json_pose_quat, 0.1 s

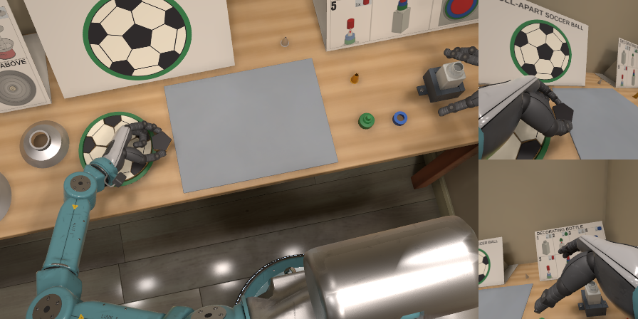R 437 -297 271, 36 72 -59, 92 -36 13, 96, tips 15 -12 123, 21 106 124, 4 106 125. L 507 293 59, 0 -82 -57, -100 0 1, 24, tips 15 -19 124, 15 -73 125, 6 -44 67. Base. Camera 106 194 1352, 24 -5 -97, -22 -98 0
{"right": {"position": [0.437, -0.297, 0.271], "rotation": [0.204, -0.720, -0.527, -0.402], "gripper": 0.096, "thumb": [0.015, -0.012, 0.123], "index": [0.021, 0.106, 0.124], "middle": [0.004, 0.106, 0.125]}, "left": {"position": [0.507, 0.293, 0.059], "rotation": [0.330, 0.627, -0.626, 0.326], "gripper": 0.024, "thumb": [0.015, -0.019, 0.124], "index": [0.015, -0.073, 0.125], "middle": [0.006, -0.044, 0.067]}, "base": [0.000, 0.000, 0.000]}

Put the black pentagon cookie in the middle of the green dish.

{"left": {"position": [0.514, 0.346, 0.058], "rotation": [0.305, 0.672, -0.577, 0.350], "gripper": 0.009, "thumb": [0.015, -0.025, 0.123], "index": [0.016, -0.068, 0.125]}}
